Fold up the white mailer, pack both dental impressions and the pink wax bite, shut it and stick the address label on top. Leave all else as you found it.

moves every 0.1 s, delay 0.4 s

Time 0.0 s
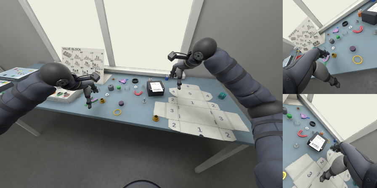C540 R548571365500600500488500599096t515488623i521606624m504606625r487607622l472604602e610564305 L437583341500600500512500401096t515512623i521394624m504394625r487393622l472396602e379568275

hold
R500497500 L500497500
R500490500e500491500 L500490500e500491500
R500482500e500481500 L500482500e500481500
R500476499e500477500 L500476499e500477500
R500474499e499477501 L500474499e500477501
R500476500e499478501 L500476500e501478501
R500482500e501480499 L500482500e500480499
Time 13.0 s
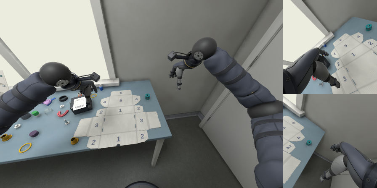C540 R548571365500600500488500599096t515488623i521606624m504606625r487607622l472604602e610564305 L437583341500600500512500401072t515512623i515395624m506456575r490460568l478462564e379568276

Ri497500500m500470494r500475500l501490505
Ri495500500m501447474r501445484l504460505
Ri495500500m502450453r502441459l507438483
Rm502471457r502462446l506449456
Rr501488462l503476456
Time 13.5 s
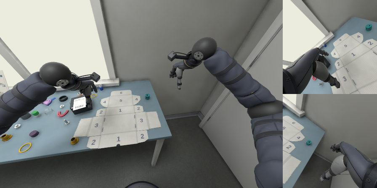C540 R548571365500600500488500599096t515488623i521606624m504601625r487605622l472604602e610564305 L437583341500600500512500401072t515512623i515395624m506456574r490460566l479461560e379568276

Rr501499484l500498474
Rm500499498r500501497l500500494
Rr500500499l501500498
Rr500500499l501500498
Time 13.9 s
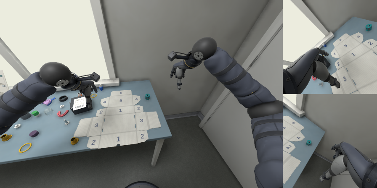C540 R548571365500600500488500599072t515488623i515605624m506544576r490540570l479538569e610564305 L437583341500600500512500401072t515512623i515395624m506456574r490460566l479461560e379568276

R499501500
R492507498500499499500
R476521494501496496500
R455538487502492493500
R434553475503487492500
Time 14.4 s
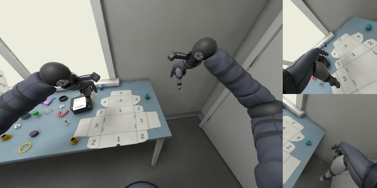C540 R548571365500600500488500599072t515488623i515605624m506543574r490540566l479539561e610564305 L437583341500600500512500401072t515512623i515395624m506456574r490460566l479461560e379568276

R419561458505482493500
R411560439507478497500
R412552422507476503500
R420539412505476508500
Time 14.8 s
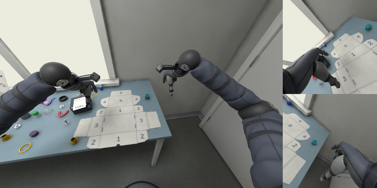C540 R530586359508600503477499597072t515488623i515605624m506543574r490540566l479539560e602570310 L437583341500600500512500401072t515512623i515395624m506456574r490460566l479461560e379568275

R434524412503478511500
R451511423502482512500
R469504443500487511500
R485501468499493507500
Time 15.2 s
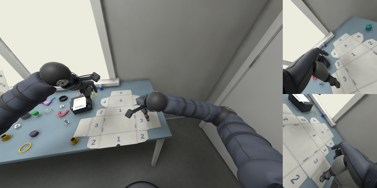C540 R499606333506599514450491586072t515488623i515605624m506543574r490540566l479539560e588583313 L437583341500600500512500401072t515512623i515395624m506456574r490460566l479461560e379568275

R496500489
hold
R500500501
hold
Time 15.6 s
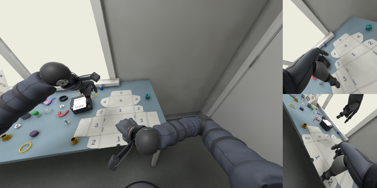C540 R479611304486598515434479572072t515488623i515605624m506543574r490540566l479539560e571598311 L437583341500600500512500401072t515512623i515395624m506456574r490460566l479461560e379568276

hold
hold
R500514500t500505502i500489502 L502505501500507500500t500495502i500511502
R500529500t500512501i500483498 L504510502500515500500t500488501i500517498
R501536500i500484496e515512488 L504513503500518500500i500516496
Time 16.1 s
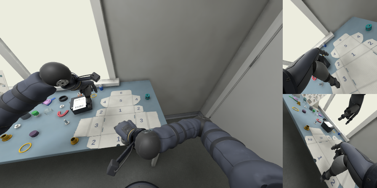C540 R479611303486598515433479572072t515488623i515605624m506543574r490540566l479539560e571598311 L437583341500600500512500401072t515512623i515395624m506456574r490460566l479461560e379568276

R501533500t500511499i500487488 L504512503500518500500t500489499i500513488
R501521500t500510494i501488485 L504512503500518500500t500490494i501511485
Rt500512487i501490488 L505512503500519500500t500488487i500504492
Rt500511484i501491494 L505513503500519500500t501489484i501502494
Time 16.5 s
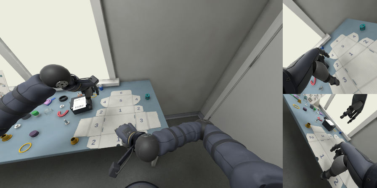C540 R479619303486598515433480572056t515496625i515591624m506543574r490540566l479539560e573601309 L438586342500600500498500400056t515504625i515409624m506456574r490460566l479461560e378569274

Rt501511488i501491499 L504513503500518500500t500492495i500503497r500500499l500500499
Rt501512494i501488500 L504513502500518500500t500493503i502510495m500500497r500499498l500500498
Rt501510498i500495500 L505512502500518500500t500499498i500500499m500500499r501500500l500500499
Rt501510499i501495500 L505512503499518500500t499498496i500501500r501500500
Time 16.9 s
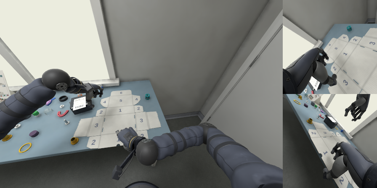C540 R479626303486598515433479572033t516511616i516576608m506543574r490540566l479539560e576604306 L440591343499600500471500404036t516489616i516421610m506456574r490460566l479461560e377572271

Rt501507500 L504512503499518500500t500502495i499495502m500500502r500500501l500500501
Rt501506500 L505513503500518500500t500502497
Rt500499499i501496498r500500499l500500499 L505513503500518500500
Rt500498500i500499500r500500501 L505512503500518500500i500499500
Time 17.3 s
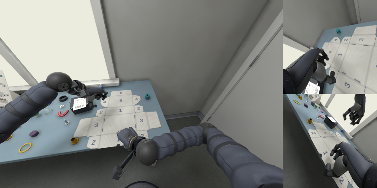C540 R479626303486598515433479572014t517526607i517565608m506543574r490540566l479539560e577603306 L442597345499600499444499417027t516482610i516425607m506456573r491460565l479461559e378575270

Rt500500499i500497499r500501500 L505512502500518500500
Rt501507497i501493497m500500498r500500498l500501498 L505513502500519501500
Rt500501500i500499500m500501500r500500499l500501500 L504514503500518501500
Rt500501501i499503501m500500501r500500501l500500501 L504519502500515500500
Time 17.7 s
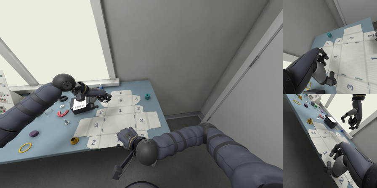C540 R479626303486598515433479572009t517529606i519561607m506543574r490540566l479539559e576603306 L444602346499600499424498435030t516484607i516422608m506456574r490460566l478461560e380578272

Ri499505502 L503526501499512500500
Rr500500501 L501536501500507500500e504511499
L500542501500503500500
L500530500
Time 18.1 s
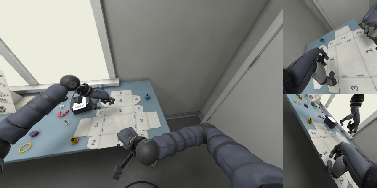C540 R479626303486598515433479572005t518531606i518560607m506544574r490540565l478539559e576603306 L446609347498600499410498456030t516484607i516422608m506456574r490460566l478461560e383580275

hold
R500500499 L500500500
hold
R500502500 L500503500
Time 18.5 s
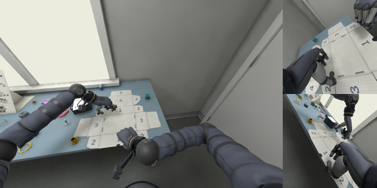C540 R479626303486598515433479572006t518532606i518562608m506543574r490540566l478539560e576603306 L447623347498600498407497463030t516484607i516422608m506456575r490460566l478461560e384584275

R500514501500499500500 L502518501
R501525501 L504533502
R502521501 L504534502
R501508501501500500500 L502526501501499501500
